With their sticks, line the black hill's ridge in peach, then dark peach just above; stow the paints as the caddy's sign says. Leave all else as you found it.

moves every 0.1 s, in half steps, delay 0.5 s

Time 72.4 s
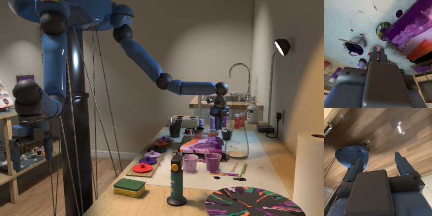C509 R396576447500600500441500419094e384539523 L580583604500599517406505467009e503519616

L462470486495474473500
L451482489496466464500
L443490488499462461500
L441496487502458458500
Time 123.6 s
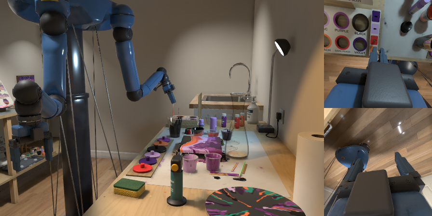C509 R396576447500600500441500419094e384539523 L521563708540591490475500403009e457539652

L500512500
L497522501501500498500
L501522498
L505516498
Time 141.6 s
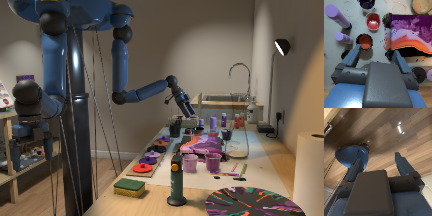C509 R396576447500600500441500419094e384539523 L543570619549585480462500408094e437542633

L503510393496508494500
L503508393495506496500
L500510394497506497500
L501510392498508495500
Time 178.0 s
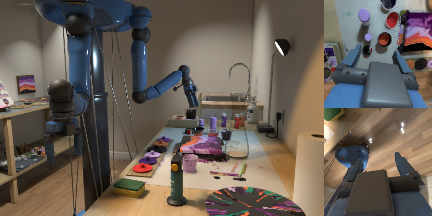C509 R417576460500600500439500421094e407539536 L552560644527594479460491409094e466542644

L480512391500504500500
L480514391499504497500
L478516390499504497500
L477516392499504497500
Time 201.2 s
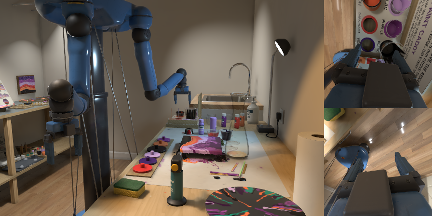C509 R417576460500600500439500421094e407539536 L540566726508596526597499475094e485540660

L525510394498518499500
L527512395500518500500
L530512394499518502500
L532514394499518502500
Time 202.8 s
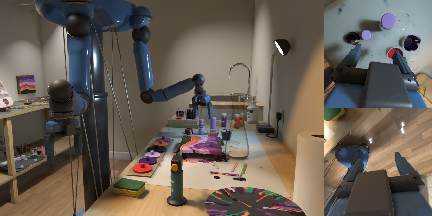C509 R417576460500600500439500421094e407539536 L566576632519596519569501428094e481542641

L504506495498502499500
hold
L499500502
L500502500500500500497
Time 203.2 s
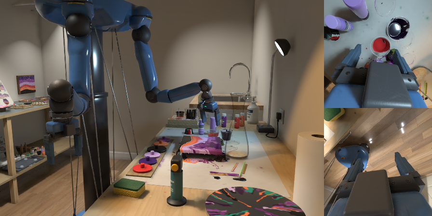C509 R417576460500600500439500421094e407539536 L573582619520597517563501423094e488540638

L504514501
L506526502
L507534505
L507536505500500500497
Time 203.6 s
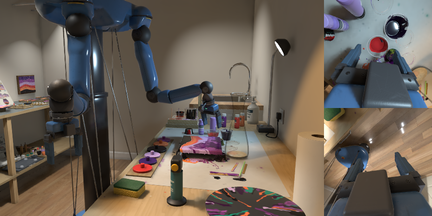C509 R417576460500600500439500421094e407539536 L574584617520597516563500422094e489540637

L506532506
L506526506500500500497
L503516503
L500506500500500500497
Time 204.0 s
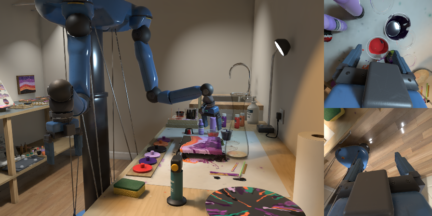C509 R417576460500600500439500421094e407539536 L575588618520597516563500422091e489540637

hold
L500498500500500500497
hold
L500498500500500500497
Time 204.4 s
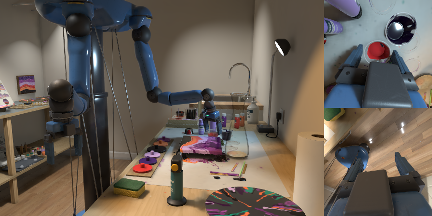C509 R417576460500600500439500421094e407539536 L576595619520597517563500422085e489540637

L500500500
L500500500500500500497
hold
hold
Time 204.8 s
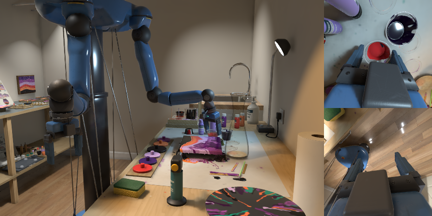C509 R417576460500600500439500421094e407539536 L576595619520597517563500422079e489540637

hold
L499474502
L498444506501502498500
L492422523500504500500
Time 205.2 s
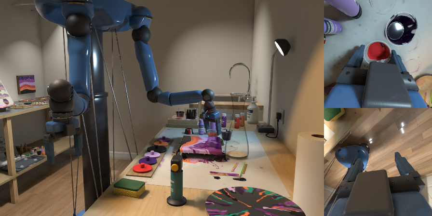C509 R417576460500600500439500421094e407539536 L576595619520597517563501422074e490540637

L485412541500508500500
L481412559500510500500
L479420571500510500500
L477434583500510500500
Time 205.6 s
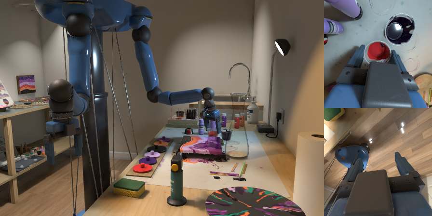C509 R417576460500600500439500421094e407539536 L576591619520597517563500422074e489540637

L477450594502510501500
L477470600501508503500
L477482604502506501500
L476490608
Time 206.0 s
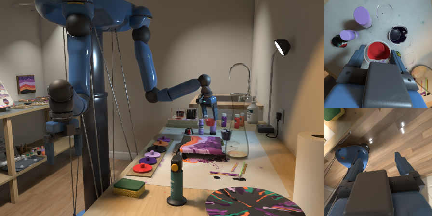C509 R417576460500600500439500421094e407539536 L573573629522596515558500418074e487541640

L476492608500498500500
L472490607500496500500
L468488606502494501500
L465486604502492501500
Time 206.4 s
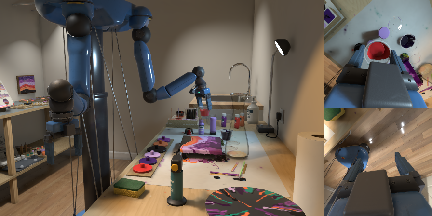C509 R417576460500600500439500421094e407539536 L568563649522597513552500414074e483541644

L461484603502490501500
L457486601502490501500
L453486602502488501500
L451488601500486500500
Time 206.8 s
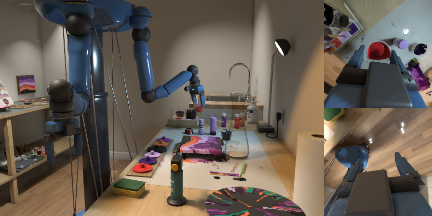C509 R417576460500600500439500421094e407539536 L561561673523597513553499415074e480542647

L451494601500484500500
L451500599502482501500
L453508600502482501500
L459522602502480501500
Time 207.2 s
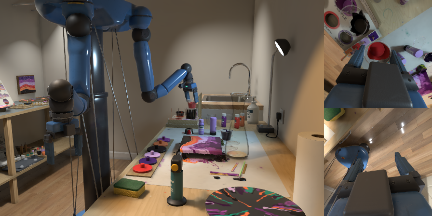C509 R417576460500600500439500421094e407539536 L552558695521597515558500419074e480542650

L464536600502478501500
L474552595500478500500
L483564588500478500500
L491576578502478501500
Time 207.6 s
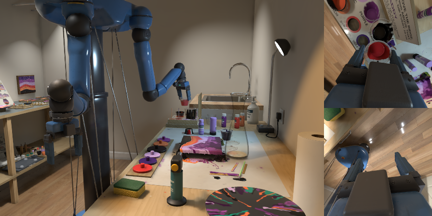C509 R417576460500600500439500421094e407539536 L540558719519597518569500427074e482541658

L496584564502480501500
L501576545502486501500
L502558524502492501500
L502532511
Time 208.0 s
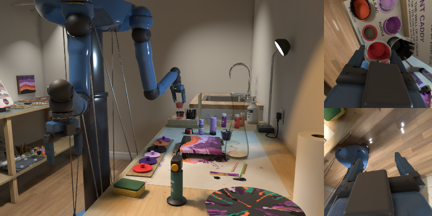C509 R417576460500600500439500421094e407539536 L534566738517597520578499438074e483539663

L501510503500498500500
hold
hold
L500514500
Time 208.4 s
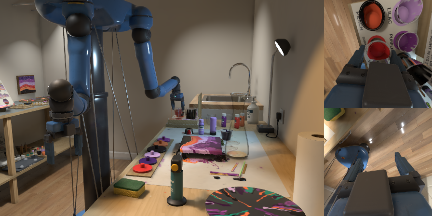C509 R417576460500600500439500421094e407539536 L534583750513597522585500448074e485538669

L500530500
L501536498
L500532500501500498513
L500520500
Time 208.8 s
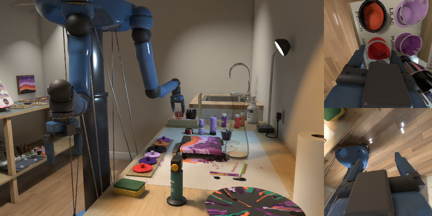C509 R417576460500600500439500421094e407539536 L534585751513597522586500449074e485538669

L498506499500500500500
hold
hold
hold
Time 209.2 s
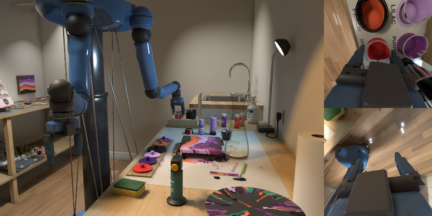C509 R417576460500600500439500421094e407539536 L534591751513597522586500449074e485538669

hold
hold
L498474495
L494448487500500500507
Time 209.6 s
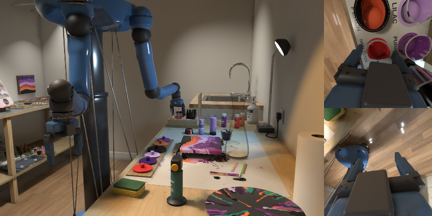C509 R417576460500600500439500421094e407539536 L534593751513597522586500449087e485538669

L489430471500502500500
L485420454498506499500
L486418438496510499500
L491424425497512497500
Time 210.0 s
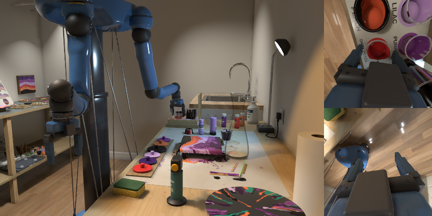C509 R417576460500600500439500421094e407539536 L534593750513597522586500449087e485538669

L500436413498512499500
L511448404498512499500
L525464401498512499500
L535480398498512499500
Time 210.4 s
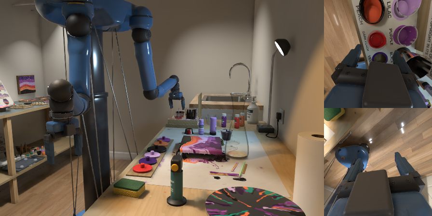C509 R417576460500600500439500421094e407539536 L531576743515597522584499446094e483539665

L542492396497510501500
L547500398497508501500
L552506402500508500500
L554510403500510500500
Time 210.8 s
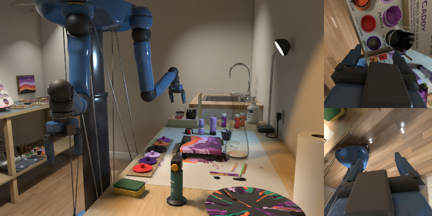C509 R417576460500600500439500421094e407539536 L532563723518596520579498439094e479541656

L554512403500510500500
L554514403500508500500
L554516403500508500500
L556516403498508499500
